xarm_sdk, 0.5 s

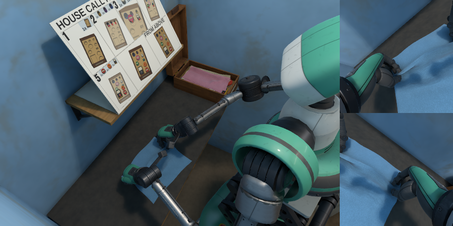R 461 191 15, -1 6 -100, 98 19 0, 13, tips 16 32 124, 23 55 125, 6 66 124, -10 41 64, -21 39 58. L 427 386 15, 1 -6 -100, -98 -19 0, 8, tips 15 -35 124, 24 -54 125, 6 -61 124, -9 -41 64, -21 -40 57. Base. Camera 29 568 912, 47 -45 -76, -72 -70 -3
right.set_servo_cartesian([461.1, 190.8, 15.0, -179.9, -3.7, 100.8])
right.set_gripper_position(113)
right.move_thumb(15.5, 32.4, 123.8)
right.move_index(23.1, 54.8, 124.9)
right.move_middle(6.2, 65.7, 124.3)
right.move_ring(-10.0, 40.8, 63.6)
right.move_little(-21.5, 39.3, 57.5)
left.set_servo_cartesian([427.3, 385.6, 14.7, 179.8, -3.4, -79.2])
left.set_gripper_position(67)
left.move_thumb(15.1, -34.9, 123.6)
left.move_index(23.5, -54.2, 124.9)
left.move_middle(5.8, -60.8, 124.0)
left.move_ring(-9.5, -40.7, 63.6)
left.move_little(-21.3, -39.7, 57.4)
base.move(0.0, 0.0, 0.0)

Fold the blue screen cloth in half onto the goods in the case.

right.set_servo_cartesian([459.9, 191.6, 14.7, -179.7, -4.2, 100.3])
right.set_gripper_position(0)
right.move_thumb(16.5, 44.1, 120.0)
right.move_index(22.1, 48.8, 122.9)
right.move_middle(6.2, 58.7, 122.6)
right.move_ring(-10.0, 40.9, 61.5)
right.move_little(-20.7, 40.3, 55.5)
left.set_servo_cartesian([429.0, 385.2, 17.5, 180.3, -3.3, -79.7])
left.set_gripper_position(0)
left.move_thumb(15.9, -46.2, 119.8)
left.move_index(22.6, -48.2, 122.9)
left.move_middle(5.8, -56.2, 122.5)
left.move_ring(-10.5, -40.8, 61.7)
left.move_little(-21.4, -39.7, 56.2)
base.move(0.1, 0.0, 0.0)
